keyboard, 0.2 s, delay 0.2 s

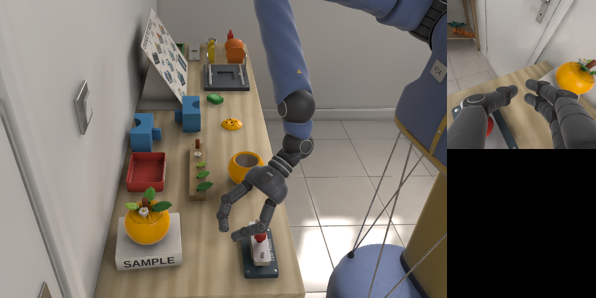R 41 753 692, -61 58 -55, -77 -27 58, 12, tips 0 -18 177, 15 17 178, -15 17 178. Camera 858, 2 60 80, 100 -3 0

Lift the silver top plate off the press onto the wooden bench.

> d8 r5 z53 thumb 0 -14 0 index 0 14 0 middle 0 14 0
